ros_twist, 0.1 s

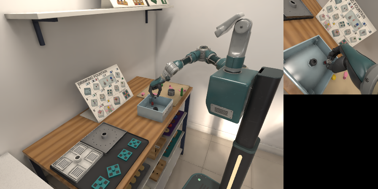R 493 33 1000, 0 -1 -100, 85 52 -1, 15, tips 15 32 125, 24 62 125, 6 62 125, -10 42 57, -22 42 52. Base. Camera -138 830 1565, 61 -63 -48, -73 -68 -3

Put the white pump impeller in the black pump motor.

twist: {linear: {x: -0.065, y: 0.082, z: -0.125}, angular: {x: 0.00, y: -0.02, z: -0.15}}
gripper: {position: 0.000}
thumb: {thumb_x: 0.000, thumb_y: 0.000, thumb_z: 0.000}
index: {index_x: 0.000, index_y: 0.000, index_z: 0.000}
middle: {middle_x: 0.000, middle_y: 0.000, middle_z: 0.000}
ring: {ring_x: 0.000, ring_y: 0.000, ring_z: 0.000}
little: {little_x: 0.000, little_y: 0.000, little_z: 0.000}
cmd_vel: {linear: {x: 0.000, y: 0.000}, angular: {z: 0.00}}
